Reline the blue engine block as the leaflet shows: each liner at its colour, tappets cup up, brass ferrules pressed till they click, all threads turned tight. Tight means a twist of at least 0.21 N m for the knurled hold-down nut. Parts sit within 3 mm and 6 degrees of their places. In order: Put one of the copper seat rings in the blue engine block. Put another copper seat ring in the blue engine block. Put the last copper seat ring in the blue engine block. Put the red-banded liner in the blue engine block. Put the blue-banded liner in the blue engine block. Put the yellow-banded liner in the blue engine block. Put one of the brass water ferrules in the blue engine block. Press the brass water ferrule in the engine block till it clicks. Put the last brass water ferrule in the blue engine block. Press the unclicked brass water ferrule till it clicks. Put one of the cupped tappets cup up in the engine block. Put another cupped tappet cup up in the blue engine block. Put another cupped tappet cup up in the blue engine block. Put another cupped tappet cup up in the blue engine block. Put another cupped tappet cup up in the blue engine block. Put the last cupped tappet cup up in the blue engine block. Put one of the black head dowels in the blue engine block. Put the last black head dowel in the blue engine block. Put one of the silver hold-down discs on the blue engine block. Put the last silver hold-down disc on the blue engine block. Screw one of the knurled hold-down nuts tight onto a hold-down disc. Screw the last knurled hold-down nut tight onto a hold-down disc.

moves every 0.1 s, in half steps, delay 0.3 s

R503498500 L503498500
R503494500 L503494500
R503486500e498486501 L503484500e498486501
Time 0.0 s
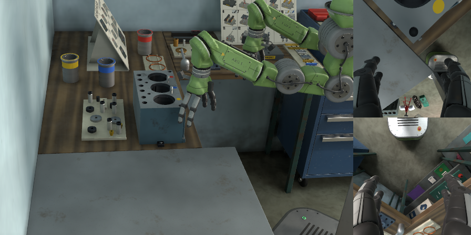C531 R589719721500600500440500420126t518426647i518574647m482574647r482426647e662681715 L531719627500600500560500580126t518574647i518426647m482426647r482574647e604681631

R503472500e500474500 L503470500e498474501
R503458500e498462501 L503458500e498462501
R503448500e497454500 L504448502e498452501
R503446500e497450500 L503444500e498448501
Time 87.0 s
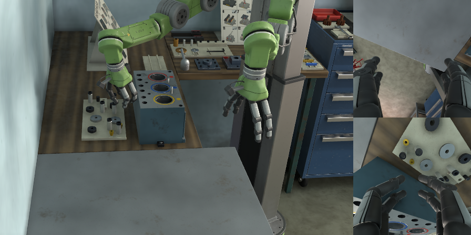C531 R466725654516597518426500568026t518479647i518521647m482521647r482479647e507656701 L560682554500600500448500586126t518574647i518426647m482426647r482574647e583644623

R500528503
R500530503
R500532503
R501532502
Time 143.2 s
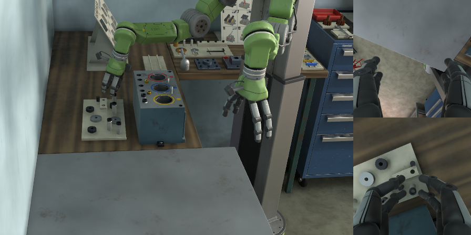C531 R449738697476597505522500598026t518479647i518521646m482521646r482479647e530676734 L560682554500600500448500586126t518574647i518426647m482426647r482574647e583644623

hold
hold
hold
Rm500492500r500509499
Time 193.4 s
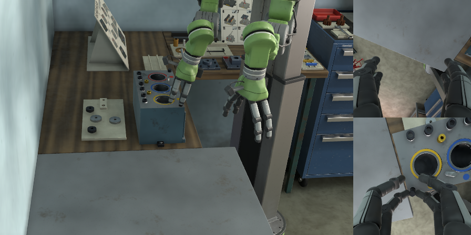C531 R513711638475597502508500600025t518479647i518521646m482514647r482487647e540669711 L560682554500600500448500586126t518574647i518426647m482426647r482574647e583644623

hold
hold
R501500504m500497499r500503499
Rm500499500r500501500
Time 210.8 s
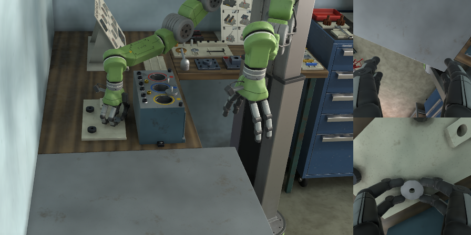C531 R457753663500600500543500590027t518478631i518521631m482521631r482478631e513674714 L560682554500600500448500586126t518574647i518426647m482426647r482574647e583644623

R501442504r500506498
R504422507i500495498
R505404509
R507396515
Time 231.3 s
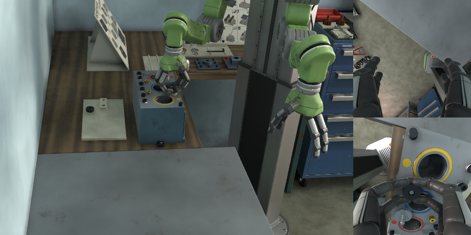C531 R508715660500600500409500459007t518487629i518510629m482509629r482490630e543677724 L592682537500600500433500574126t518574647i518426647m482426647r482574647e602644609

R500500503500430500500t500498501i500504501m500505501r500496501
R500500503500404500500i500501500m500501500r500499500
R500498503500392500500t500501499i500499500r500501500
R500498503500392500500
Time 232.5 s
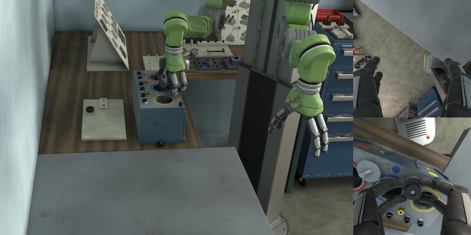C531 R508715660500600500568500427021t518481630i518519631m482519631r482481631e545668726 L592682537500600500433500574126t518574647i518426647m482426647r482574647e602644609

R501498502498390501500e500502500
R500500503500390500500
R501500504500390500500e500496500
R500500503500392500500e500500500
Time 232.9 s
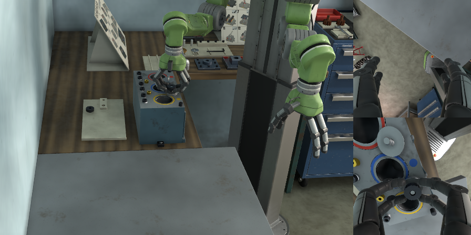C531 R508715660500600500600500498021t518481630i518519631m482519631r482481631e545666727 L592682537500600500433500574126t518574647i518426647m482426647r482574647e602644609

R500498503498392501500e500504500
R500498503498392501500e500502500
R503500503500390500500e500502500
R501500502501390502500
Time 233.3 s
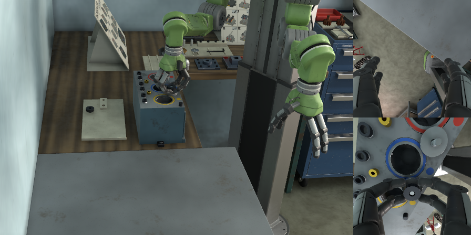C531 R508715660500600500572500570021t518481630i518519631m482519631r482481631e545666727 L592682537500600500433500574126t518574647i518426647m482426647r482574647e602644609

R500498503500392500500e499502498 Le500498500
R500498503500392500500
R500500503500390500500
R501500502500390500500
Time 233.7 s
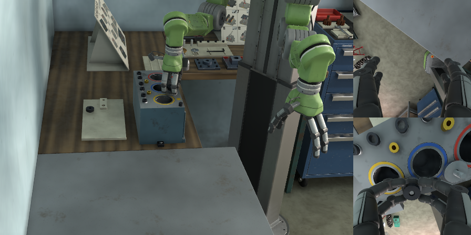C531 R508715660500600500500500600021t518481630i518519631m482519631r482481631e545665727 L592682537500600500433500574126t518574647i518426647m482426647r482574647e602644609

R501498502500392500500
R500498503498392501500
R500500503498390501500
R500500503500398500500
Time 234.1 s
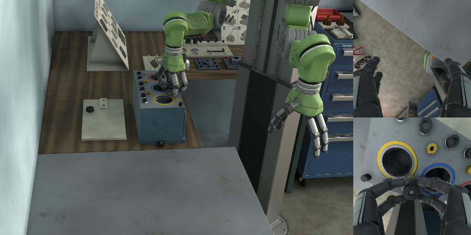C531 R508715660500600500428500570021t518481630i518519631m482519631r482481631e545662727 L592682537500600500433500574126t518574647i518426647m482426647r482574647e602644609

R500498503500436500500
R501498504500476500500
hold
R501500502
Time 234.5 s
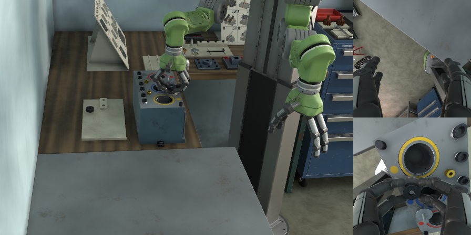C531 R508715660499600500400499510021t518481630i518519631m482519631r482481631e545659727 L592682537500600500433500574126t518574647i518426647m482426647r482574647e602644609

Rt500502500i500497500m500497500r500503500
Rt500504500i500495500m500495500r500505500
R500498503500502500500t500504500m500495500r500505500e500506500
R500498503500504500500t500504500i500495500m500495500r500505500e499512498 Le500500500
R500500503500510500500t500498500i500495500m500495500r500505500e499516498 Le500498500
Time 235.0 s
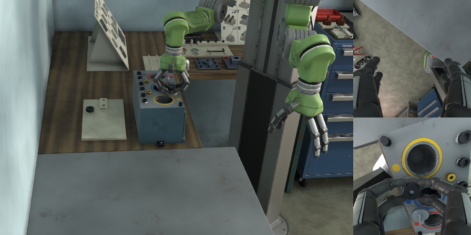C531 R508715660499600500400499508017t518483630i518517631m482517631r482483631e545659728 L592682537500600500433500574126t518574647i518426647m482426647r482574647e602644609

R500500503500528500500i500495500m500495500r500505500e497528497 Le500496500
R500500503499552498500i500501500m500495500r500499500e498538494 Le500496500
R500500503499580498500t500502500i500498499m500498499r500502499
R500500503500600500500t500506498i500494496m500494496r500507496
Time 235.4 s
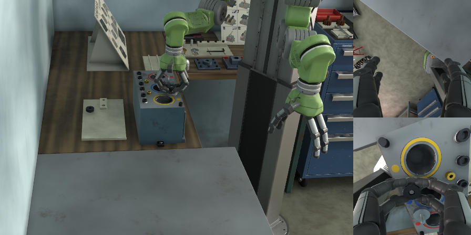C531 R508715660499600500402499518012t518484631i518512631m482512631r482488631e545663727 L592682537500600500433500574126t518574647i518426647m482426647r482574647e602644609

R501500502500610500500t500509496i500489493m500490493r500512493
R501500502500614500500i500488493m500489493r500513493
R501498502500614500500t500507497i500488494m500488494r500513494
R500498503500612500500r500512494
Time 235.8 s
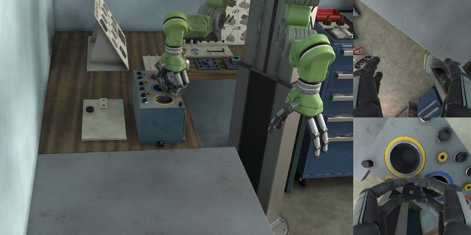C531 R508715660500600500435500576007t518486630i518510630m482509630r482489630e545669726 L592682537500600500433500574126t518574647i518426647m482426647r482574647e602643609

R498498501500612500500t500507497
R498498501500614500500
R498498501500614500500e498508494
R497498503500614500500
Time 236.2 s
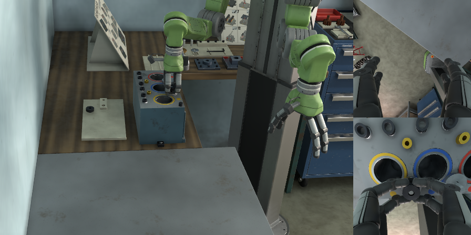C531 R508715660500600500512500599005t518488630i518509629m482508630r482491630e544673725 L592682537500600500433500574126t518574647i518426647m482426647r482574647e602643609

R497498503500612500500e499502498
R497498503500612500500e500498500
R498498504500614500500e500496500
R498498504500614500500e500500500
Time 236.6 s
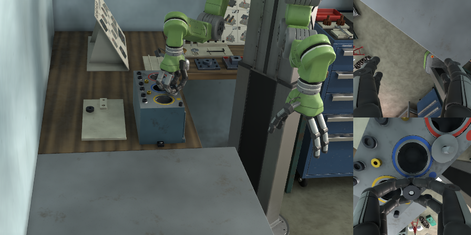C531 R509715660500600500581500559005t518488630i518509630m482508630r482491630e544675725 L592683537500600500433500574126t518574647i518426647m482426647r482574647e602643610

R497498505499614498500e500500500
R497498505499612498500e501498502
R497498505500612500500e500498500
R500498506500614500500e500500500
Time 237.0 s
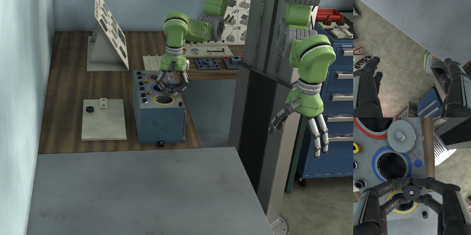C531 R508715660500600500598500480005t518488630i518509630m482508630r482491630e544675725 L592683537500600500433500574126t518574647i518426647m482426647r482574647e602643610

R500498506498614501500e501500502
R500498506498614501500e501498502
R500498506500612500500e500498500
R500498506499612498500e500498500
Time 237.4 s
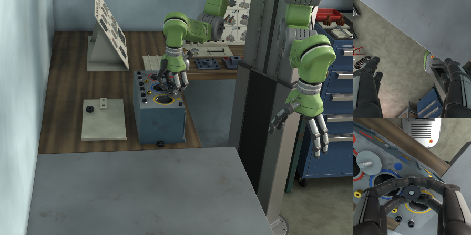C531 R508715660500600500551500414005t518489630i518509630m482508630r482491630e544675725 L592683537500600500433500574126t518574647i518426647m482426647r482574647e602643610

R500498506499612498500e501500502
R500498506498614501500e501500502
R500498506500614500500e501500502
R501498504499612498500
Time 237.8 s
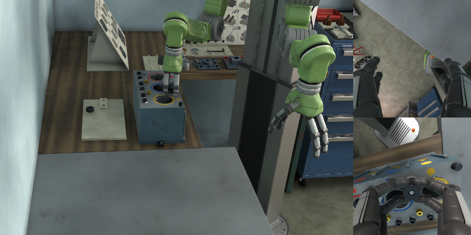C531 R508715660500600500472500404005t518489630i518509630m482508630r482491630e544675725 L592683537500600500433500574126t518574647i518426647m482426647r482574647e602643610

R501498504499612498500e499512498
R501498504498606501500
R501498504500568500500
R501498504500526500500
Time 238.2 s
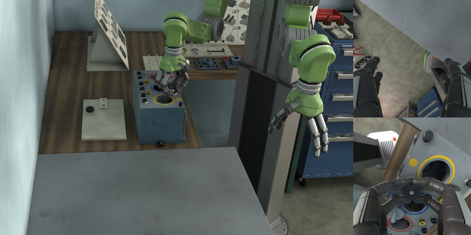C531 R508715660500600500410500456005t518488630i518509630m482508630r482491630e543677724 L592682537500600500433500574126t518574647i518426647m482426647r482574647e602643610

Rt500504497i500490494m500491494r500510494
Rt500505497i500489494m500489494r500511494
Rt500504497i500491495m500491495r500509495
R501498504500498500500t500502499i500497498m500497498r500503498
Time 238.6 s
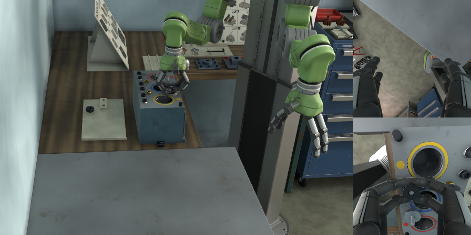C531 R508715660500600500401500485005t518488630i518509630m482508630r482491630e543678724 L592682537500600500433500574126t518574647i518426647m482426647r482574647e602643610

R501498504500496500500t500499500i500501500m500501500r500499500
R501498504500496500500t500499500i500501500m500501500
R501500504500492500500t500498500i500501500m500502500r500499500
R501500504500478500500t500498499i500501499r500498499
R500500503500458500500t500494500i500506499m500507499r500494499
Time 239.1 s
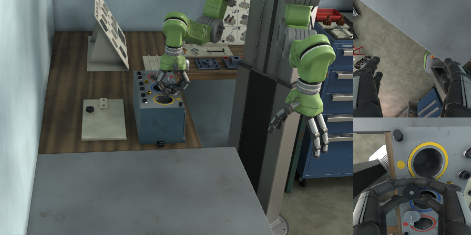C531 R508715660500600500401500483008t519487630i518511631m482510631r482489631e543678724 L592682537500600500433500574126t518574647i518426647m482426647r482574647e602643610

R500500503500430500500t500493501i500507500m500510500r500492500
R500498503500406500500t500493501i500507500m500510500r500493500
R501498502500394500500t500499500i500504500m500505500r500497500
R501500502500392500500t500502500i500501500m500501500
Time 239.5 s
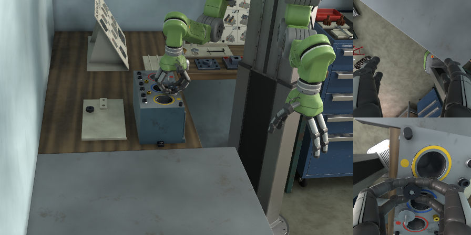C531 R508715660500600500411500454018t519482630i518516630m482515630r482484630e543677724 L592682537500600500433500574126t518574647i518426647m482426647r482574647e602643610

R501500504500392500500i500499500m500499500r500501500
R500498503500392500500
R500498503500392500500
R501500502500392500500
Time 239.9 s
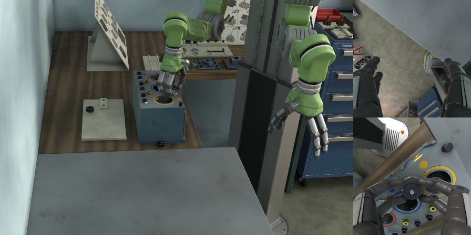C531 R508715660499600500469500405022t519481631i518519630m482520630r482481630e544673725 L592682537500600500433500574126t518574647i518426647m482426647r482574647e602643610

R503500503500392500500
R500498503500390500500
R500500503500392500500
R500500503500392500500
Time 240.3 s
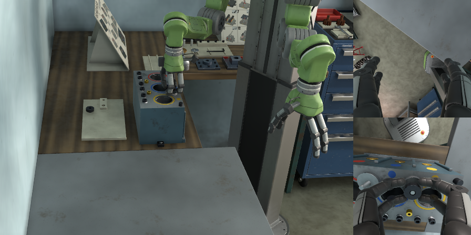C531 R508715660500600500546500411021t519481631i518519630m482519630r482482630e544669726 L592682537500600500433500574126t518574647i518426647m482426647r482574647e602643610

R500498503500392500500e500496500
R500498503500392500500
R501498502500392500500e500504500 Le500498500
R501500502500392500500
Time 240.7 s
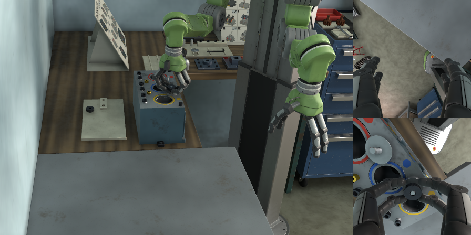C531 R508715660500600500596500471021t519481631i518519630m482519630r482482630e545666727 L592682537500600500433500574126t518574647i518426647m482426647r482574647e602643610

R500500503500392500500e500500500
R501500504500390500500e500502500
R500498503498392501500
R501498502500392500500e500500500
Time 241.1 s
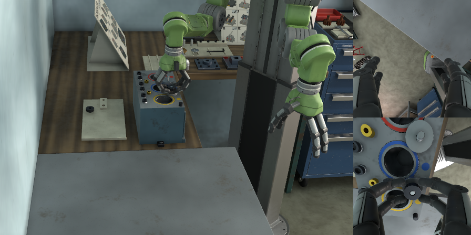C531 R508715660500600500588500547021t519481631i518519630m482519630r482482630e545666726 L592682537500600500433500574126t518574647i518426647m482426647r482574647e602643610

R500500503500392500500e499508498 Le499500498
R500500503500390500500
R500498503500390500500e500502500 Le500498500
R503500503500392500500
